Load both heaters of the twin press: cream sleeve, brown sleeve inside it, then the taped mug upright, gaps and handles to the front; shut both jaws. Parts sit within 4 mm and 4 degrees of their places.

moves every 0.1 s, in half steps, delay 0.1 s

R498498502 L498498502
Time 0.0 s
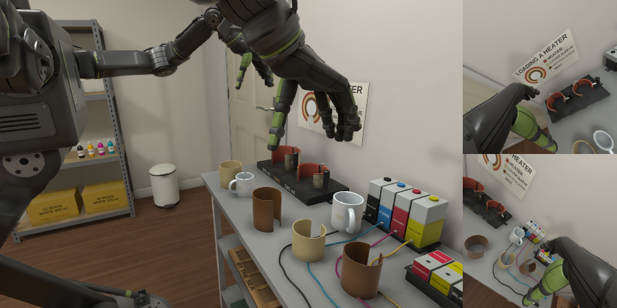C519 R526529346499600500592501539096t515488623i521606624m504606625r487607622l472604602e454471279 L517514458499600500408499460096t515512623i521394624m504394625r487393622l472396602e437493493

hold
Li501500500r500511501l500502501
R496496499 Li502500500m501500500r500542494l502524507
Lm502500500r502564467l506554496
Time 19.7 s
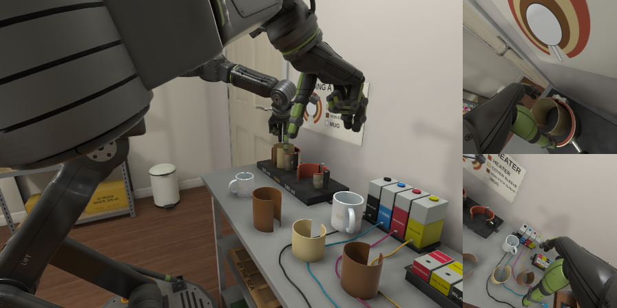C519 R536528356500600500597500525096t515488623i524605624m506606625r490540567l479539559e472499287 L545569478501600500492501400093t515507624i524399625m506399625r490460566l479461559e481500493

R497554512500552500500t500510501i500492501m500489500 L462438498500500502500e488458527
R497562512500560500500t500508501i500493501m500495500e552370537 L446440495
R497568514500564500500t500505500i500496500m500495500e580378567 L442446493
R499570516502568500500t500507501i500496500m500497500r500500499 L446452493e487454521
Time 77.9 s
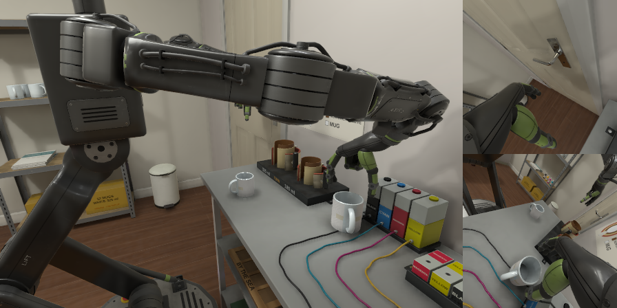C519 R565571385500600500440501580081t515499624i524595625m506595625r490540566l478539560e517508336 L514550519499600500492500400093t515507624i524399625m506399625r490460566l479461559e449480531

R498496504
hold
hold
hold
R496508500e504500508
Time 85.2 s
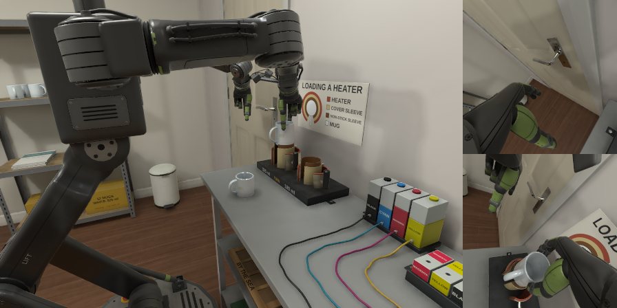C519 R546553478498600501536500593060t515509624i524584626m506584625r490543556l478542551e520490381 L514550519499600500492500400093t515507624i524399625m506399625r490460566l479461559e449480531

hold
hold
R498496498t502520498i498489499
R498498498
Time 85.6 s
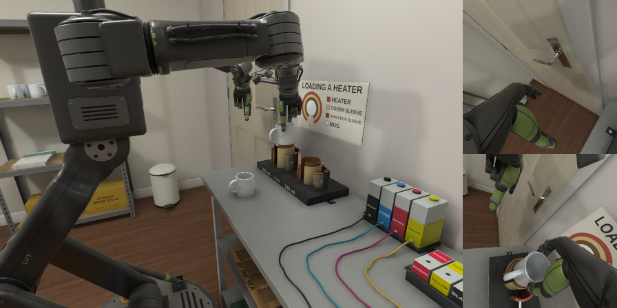C519 R546554477498600501536500593060t515509624i524584626m506584625r490543556l478542551e520490381 L514550519499600500492500400093t515507624i524399625m506399625r490460566l479461559e449480531

R498504498500500502500
R500514498 L498498496500502500500
R500526498 L496498494500512500500
R500536498502502502500e498522506 L495500490500524500500
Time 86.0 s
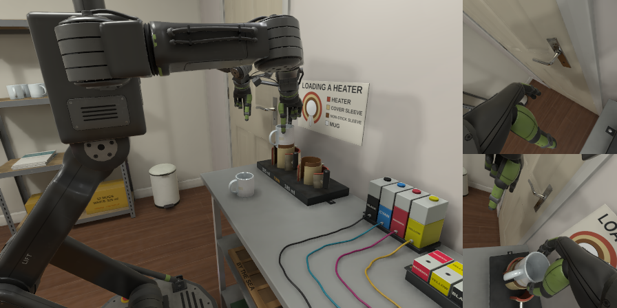C519 R546557478498600501536500593060t515509624i524584626m506583625r490543556l478542551e520492382 L514550519499600500491500400093t515507624i524399625m506399625r490460566l479461559e449480531

R498538498e498524508 L493502484500544502500
R496536498e497522510 L489506477502560502500t500493500i500507500m500507500
R498524498 L487506475502570502500t500487500i500513500m500513500
R498514498 L486508473502574502500t500487500i500512500m500513500
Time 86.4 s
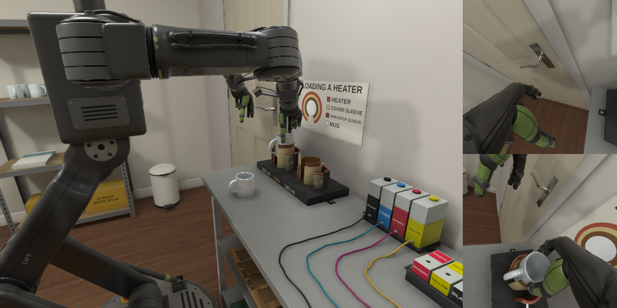C519 R546565478497600501537500593060t515509624i524584626m506583625r490543556l478542551e519496383 L512551515498600501455500411085t515503624i524403625m506403625r490460566l479461559e444479534

R498504498 L488506473502574502500t500488500i500512500m500512500
L488508473502574502500t500487500i500513500m500512500
L488508473504574502500t500487500i500512500m500512500e449506519
L486508473504574500500t500489500i500512500m500512500e457504511
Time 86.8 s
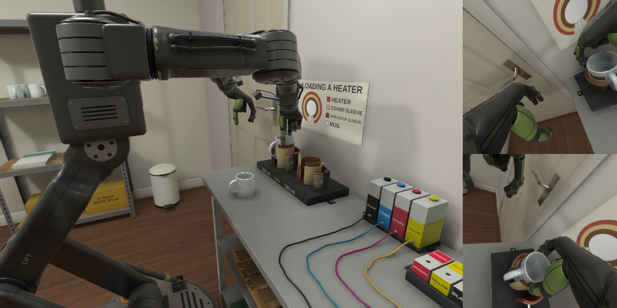C519 R546567478497600501537500593060t515509624i524584626m506583625r490543556l478542551e519497383 L510554510497600504414500449052t515487624i524420625m506419625r490460566l479461559e432482539

L486508473504574500500t500491500i500505500m500506500
L486510473504574500500t500498500i500505500m500504500
L486510473502574500500t500498500i500503500m500503500e467516508
L485508475502574500500i500502500m500501500
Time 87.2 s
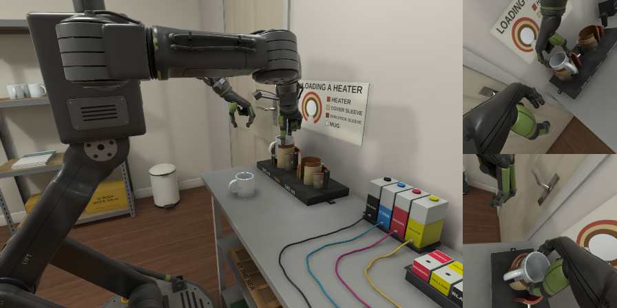C519 R546567478497600501537500593060t515509624i524584626m506583625r490543556l478542551e519497383 L507556504500600507400500503035t515478624i524429625m506428625r490460566l479461559e423483542

L487508475504572500500t500492498i499504499m500504499r500500499l500499499
L489508475504570498500t500497500i500502500m500501500r499500500l500499500
L490508473506570496500t500499500i500500501l500500501e506514500
L494510468508572494500i500498501r500500501e514524501
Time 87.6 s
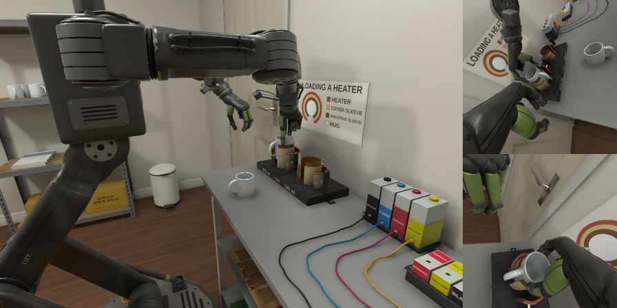C519 R546567478497600501537500593060t515509624i524584626m506583625r490543556l478542551e519498383 L505558499505600508416500554027t515474624i523432625m506431625r490460565l479461559e420484542

L503512456513572487500i500499500e526518498
L515512443517566477500t500501500e541512492
L528510438520550469500e547508489
L536508438520532463500
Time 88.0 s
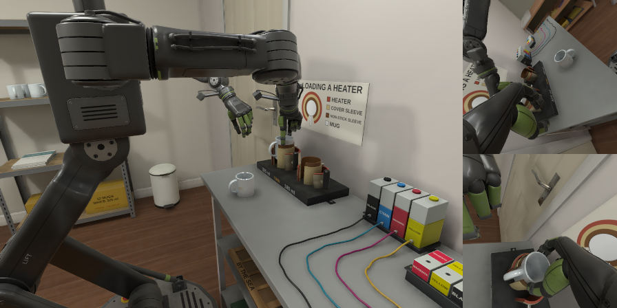C519 R546567478497600501537500593060t515509624i524584626m506583625r490543556l478542551e519498383 L507561491519597512448500585029t515475624i524431625m506431625r490460566l478461560e426487542

L537508442518518461500e541520488
Re500500506 L537506444514512463500e531548492
L539506446512508463500
L539506452512506463500
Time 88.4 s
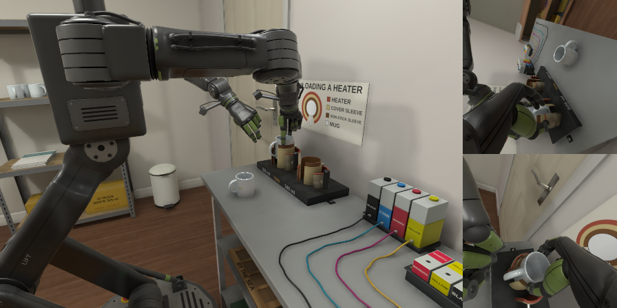C519 R546567478497600501537500593060t515509624i524584626m506583625r490543556l478542551e519497384 L517563479547586519464499593030t515476624i524431625m506431625r490460566l479461560e435492539

L530500460510506471500
L520500473507504480500
L511498487505502488500
L504498496502500494500
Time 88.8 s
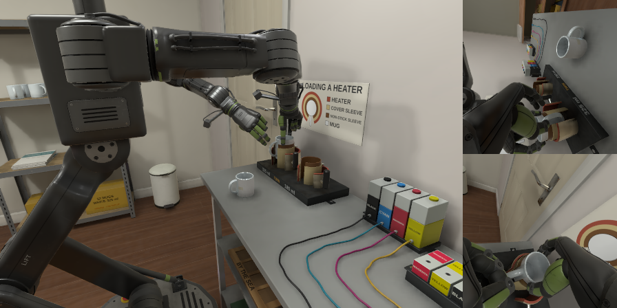C519 R546567478497600501537500593060t515509624i524584626m506583625r490543556l478542551e519497384 L524564471565572523467499595030t515476624i524431625m506431625r490460566l479461560e438505537

L500498498
hold
hold
hold
L504508500
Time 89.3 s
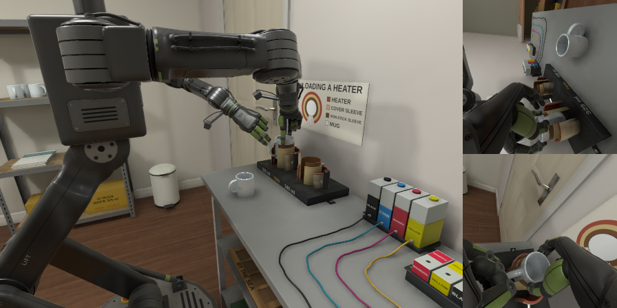C519 R546567478497600501537500593060t515509624i524584626m506583625r490543556l478542551e519497384 L525564471567571523467499595030t515476624i524431625m506431625r490460566l479461560e438506537

L510520505498498500500
L516530505
L520532507t500497500i500503500m500503500
L518526505t500496500i500502500m500501500l500500499
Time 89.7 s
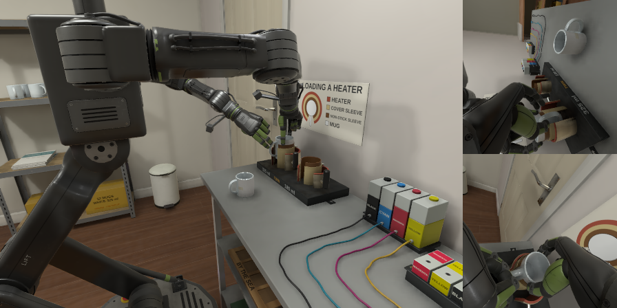C519 R546567478497600501537500593060t515509624i524584626m506583625r490543556l478542551e519497384 L527568472566571523466500594030t515476624i524431625m506431625r490460566l479461560e439509536

L514518503t500497500i500503500m500503500l501500500
L508506500500500500500t500496499i500503499l500500499
Lt500501500i500501500m500499500l501500500
Lt500495499i500503499m500502499r500500499l500500499
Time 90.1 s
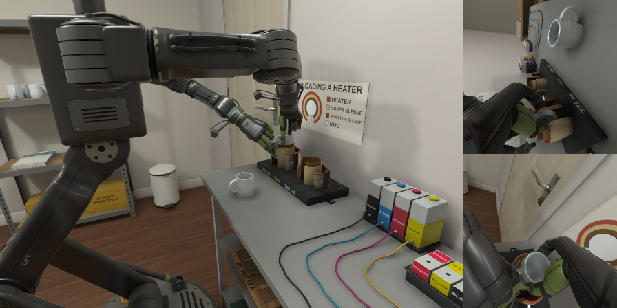C519 R546567478497600501537500593060t515509624i524584626m506583625r490543556l478542551e519497384 L531572473566571523467500594024t515472624i524434625m506433625r490460566l479461559e441511534

Lt500498500i500503500m500504500r499500500l500500501
L498498498i500504500
Lt500498501m500503501r500500501
Li500503501m500504501
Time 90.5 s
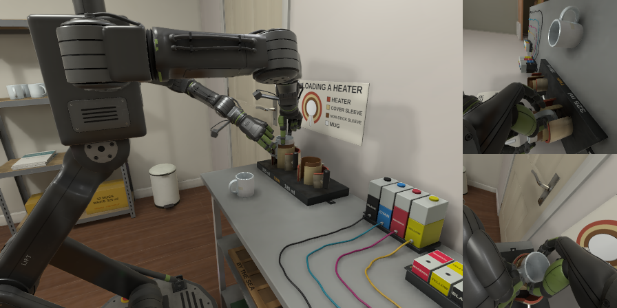C519 R546567478497600501537500593060t515509624i524584626m506583625r490543556l478542551e519497384 L531572474566571523466500594018t515469624i524437625m506436625r490460566l479461559e441511534

Lt500497500i500504500m500505500
Lt500496500i500505500m500505500
Lt500496500i500506500m500506500
Lt500496500i500505500m500505500
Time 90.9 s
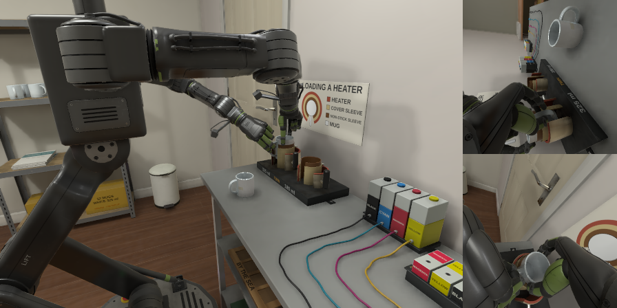C519 R546567478497600501537500593060t515509624i524584626m506583625r490543556l478542551e519497384 L531572474566571523466500594010t515466624i524442625m506442625r490460567l479461560e441511534

Lt500496500i500506500m500506500
Lt500497499i499502499m500502499r500500499l500500499
Lt501490497i499504498m500504497r500500497l500499498
Lt501484494i498506497m500506496l501500497
